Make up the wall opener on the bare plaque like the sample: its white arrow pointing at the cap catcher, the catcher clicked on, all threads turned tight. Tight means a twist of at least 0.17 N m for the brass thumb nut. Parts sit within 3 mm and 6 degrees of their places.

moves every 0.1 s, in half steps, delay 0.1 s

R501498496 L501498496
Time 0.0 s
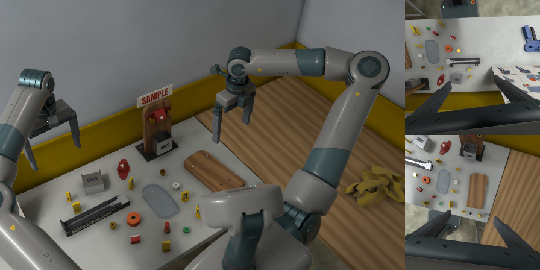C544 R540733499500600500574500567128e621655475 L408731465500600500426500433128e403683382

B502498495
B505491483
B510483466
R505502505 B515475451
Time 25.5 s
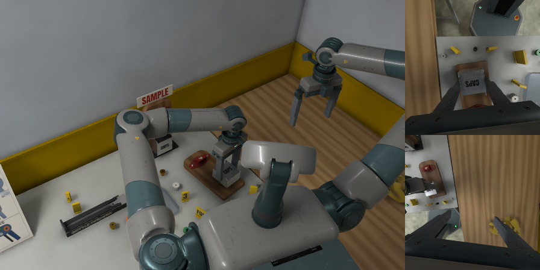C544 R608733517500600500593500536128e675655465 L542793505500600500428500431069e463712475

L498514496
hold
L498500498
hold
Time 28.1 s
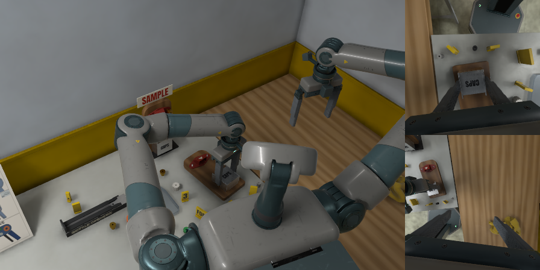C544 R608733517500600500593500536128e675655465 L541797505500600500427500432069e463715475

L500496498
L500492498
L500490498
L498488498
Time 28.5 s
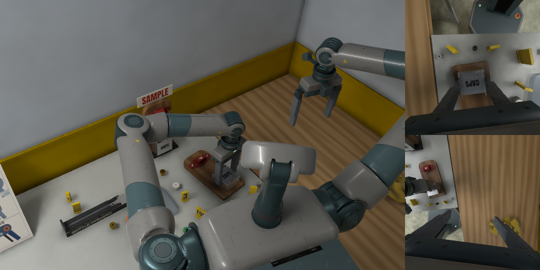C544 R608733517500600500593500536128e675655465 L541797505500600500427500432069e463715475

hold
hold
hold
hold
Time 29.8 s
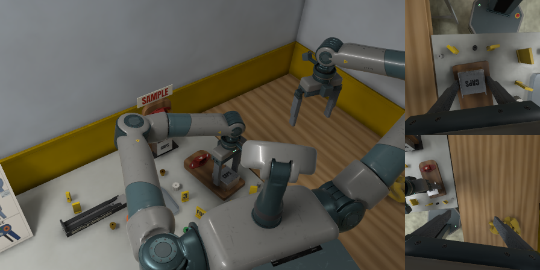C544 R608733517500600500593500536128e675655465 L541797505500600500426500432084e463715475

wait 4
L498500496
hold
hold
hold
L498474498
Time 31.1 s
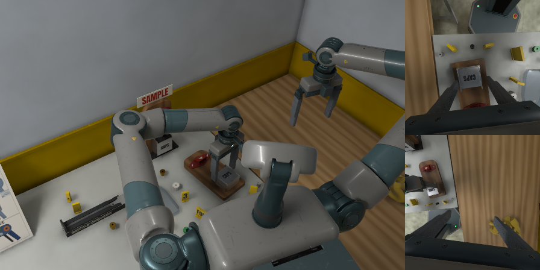C544 R609733517500600500593500536128e675655465 L534789506500600500426500432071e456710473

L362484522500500500482
L360492523
L360496523500498502483
L361498520
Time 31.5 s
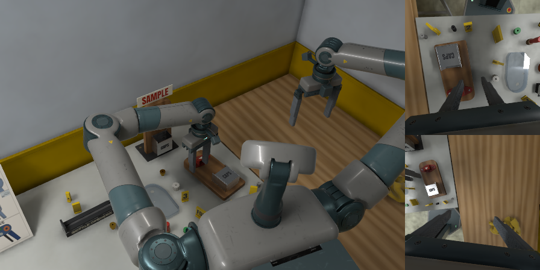C544 R608733517500600500593500536128e675655465 L507788511500600500427500432036e439709465

L361502520
L371508519500500500500
L389514517
L427522511
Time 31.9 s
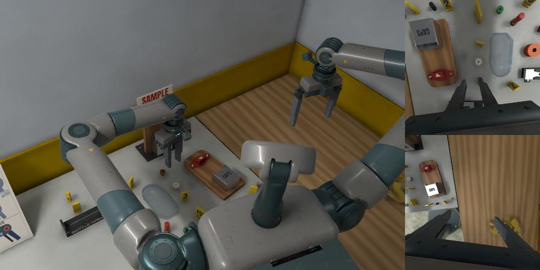C544 R608733517500600500593500536128e675655465 L487789515500600500427500432036e426711456

L464524504
L490520499
hold
hold
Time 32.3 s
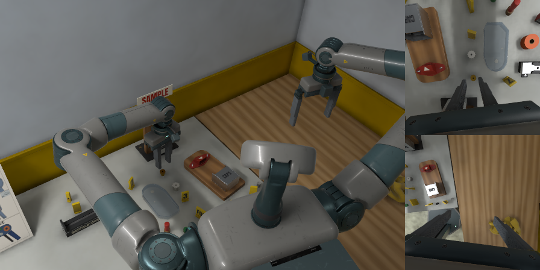C544 R609733517500600500593500536128e675655465 L483793516500600500427500432036e424713455

hold
L498514496
L498530496
L496550496
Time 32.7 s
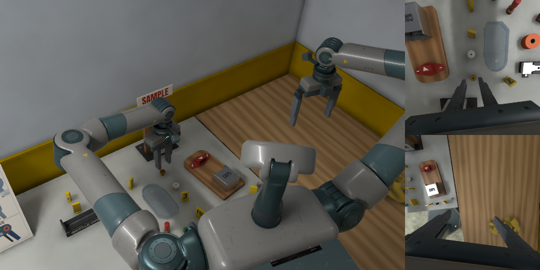C544 R608733517500600500593500536128e675655465 L483795515500600500427500432036e424714455

L496556496
L496548496
L498532498
L498516498
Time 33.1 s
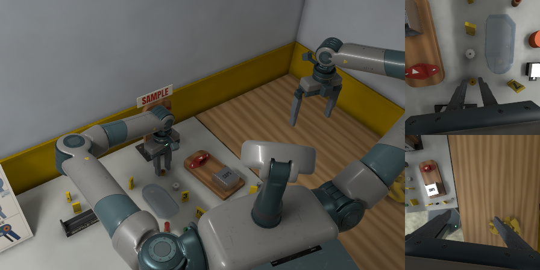C544 R608733517500600500593500536128e675655465 L482804515500600500427500432036e424719455

hold
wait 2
L500498496500500500464
hold
hold
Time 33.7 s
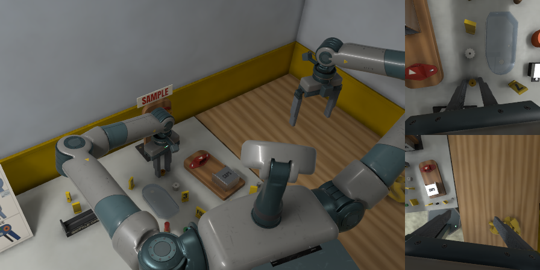C544 R608733517500600500593500536128e675655465 L482804515500600500427500432020e424720455

hold
L500494498e502494502
L500476498e500480502
L502452500500498500500
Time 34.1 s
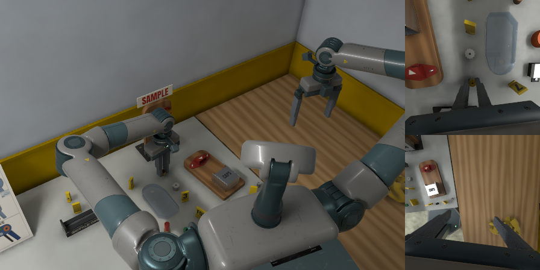C544 R608733517500600500593500536128e675655465 L482804515500600500427500432020e424718455

L513424507500486500500
L530408513500468500500
L553418526500440500500
L575440536500414500500
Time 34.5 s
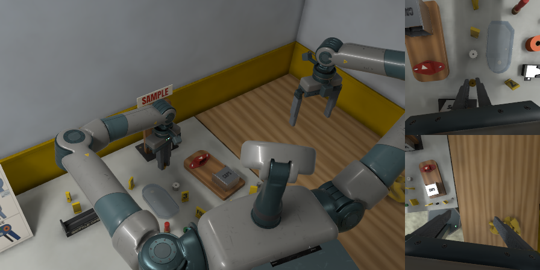C544 R608733517500600500593500536128e675655465 L485792517500600500435500424020e428711457

L590468544500398500500
L594482547502394500500
L598492547502392500500
L598496547502392500500
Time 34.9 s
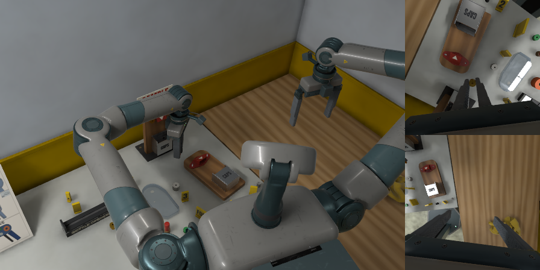C544 R609733517500600500593500536128e675655465 L501786525500600499490499400020e443708467

L598500547502392500500e604500546
L594506547502394500500e603504540
L584514543504400500500e595508533
L568524532502412500500
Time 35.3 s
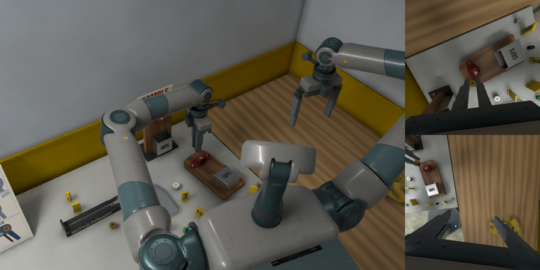C544 R608733517500600500593500536128e675654465 L520787534500600499559499419020e461709474

L541528519502434500500
L517524508502456500500
L502516500
L498506496502492500500
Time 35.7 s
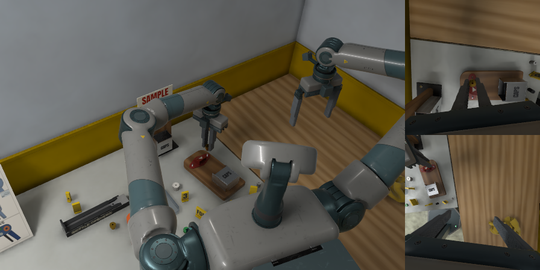C544 R608733517500600500593500536128e675655465 L525791537500600500581500441020e467711476

hold
L500498498
hold
hold
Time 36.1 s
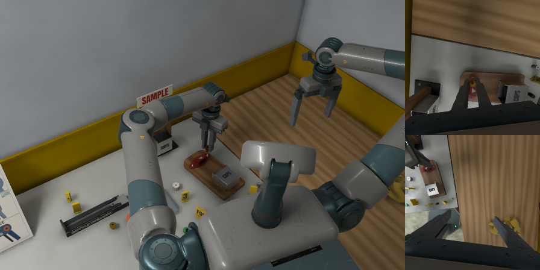C544 R608733517500600500593500536128e675655465 L525792537500600500582500443020e467711476

L500504496
L500508496
L500516498
L500516500
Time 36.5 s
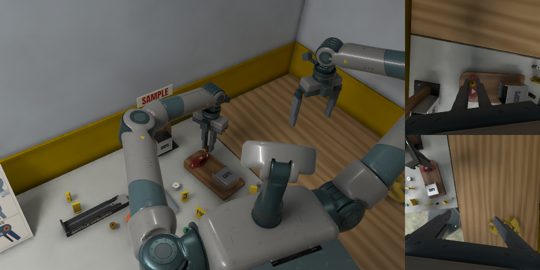C544 R608733517500600500593500536128e675655465 L525793537500600500582500442020e467712476

L500514500
L500508498500498500500
L500504498
hold
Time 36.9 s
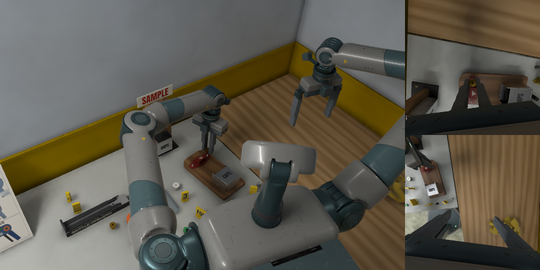C544 R608733517500600500593500536128e675655465 L525796537500600500582500443020e467714476

hold
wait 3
L500500496
L498502496
L498506496
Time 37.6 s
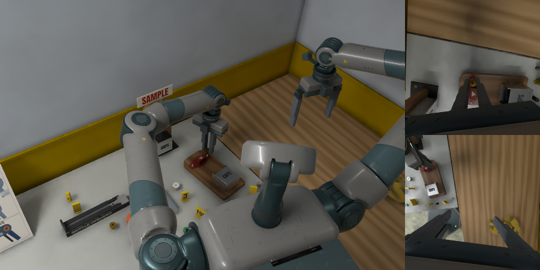C544 R608733517500600500593500536128e675655465 L525796537500600500582500443020e467714476

L498508498
L500510498
hold
hold
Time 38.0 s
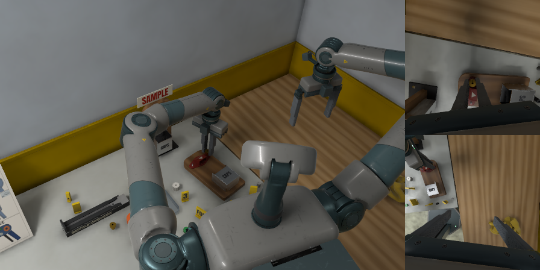C544 R608733517500600500593500536128e675655465 L525798537500600500582500443020e468715476

hold
L500500496502522500500
L500500496502542500500
L500500496502558500500
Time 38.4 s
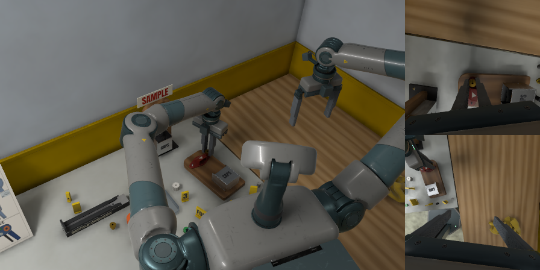C544 R608733517500600500593500536128e675655465 L525798537500600500576500435020e467715476

L500500496500558500500
L500500496500542500500
L500500496500522500510
L500500496500508500508
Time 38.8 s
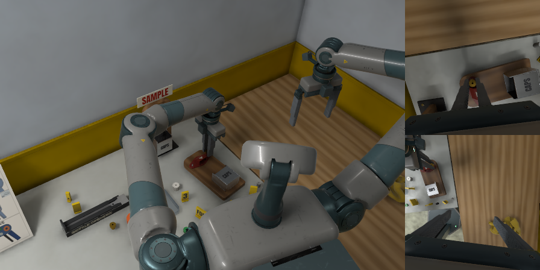C544 R608733517500600500593500536128e675655465 L525798537500600500555500417029e467716476

hold
hold
L498494498
L498482498
L498470496500492500500
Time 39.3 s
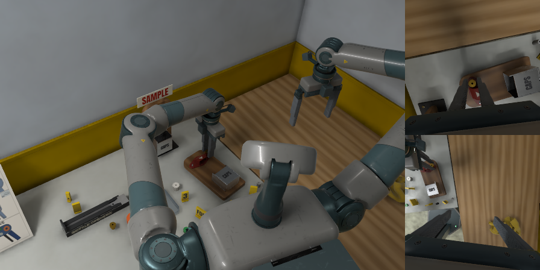C544 R608733517500600500593500536128e675655465 L525798537500600500555500416028e467716476

L498472496500452500500
L498484496500408500500
L498494498500376498500
L498498498500366498500
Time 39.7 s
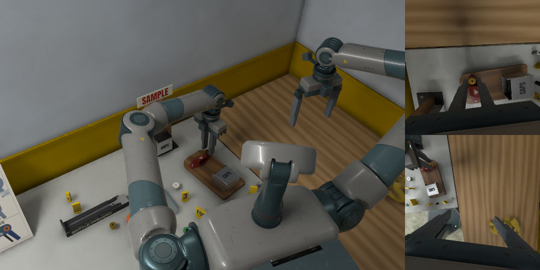C544 R608733517500600500593500536128e675655465 L525794537500600500579500439028e467713476

L500498498500362500500
L500498496500362500500
L500496496500362500500e510486503
L498498496500362500500
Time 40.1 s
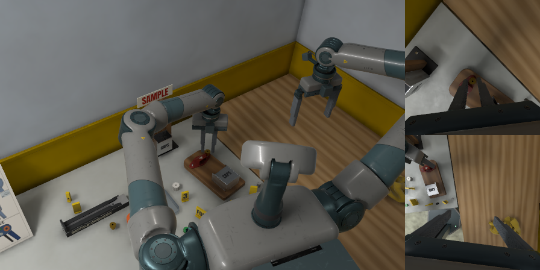C544 R608733517500600500593500536128e675655465 L525794537500600500596500528028e467711476

L498498498500362500500
L500498498500362500500
L500498498500362500500
L500496498500362500500
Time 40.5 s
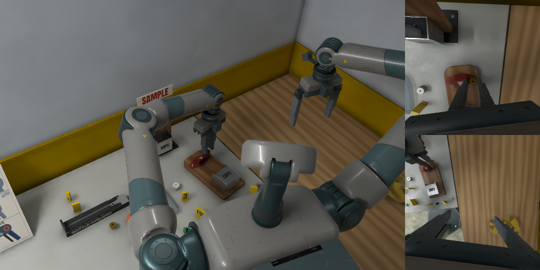C544 R608733517500600500593500536128e675654465 L525794537500600500552500585028e468709476

L500498496500362498500
L498498496500370500500
L498498496500408500500
hold
